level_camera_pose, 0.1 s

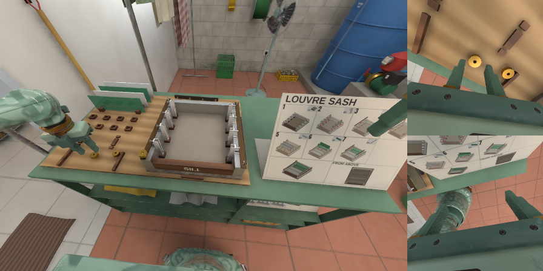R 388 187 168, 1 100 -1, 99 -1 -10, 110. L -433 425 287, 0 100 1, 97 0 25, 37. Base. Head 5 50. Camera 1246, 0 77 64, 100 0 0
R597547292501600499599499490110 L392606322500600501597500525037 B500500500 E500500

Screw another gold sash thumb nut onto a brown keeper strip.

L392610322500600500597500526037
